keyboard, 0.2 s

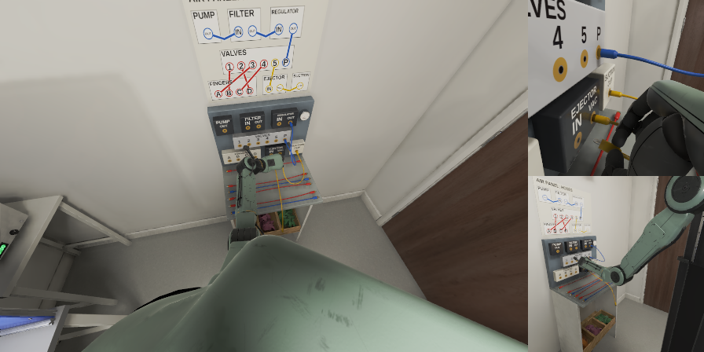R 57 758 691, 9 81 57, 97 -20 14, 0, tips 23 43 129, 25 67 131, 8 54 75, -14 52 67. Base. Head -65 52. Camera 1625, 0 79 62, 100 0 0

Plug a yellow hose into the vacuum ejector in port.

-
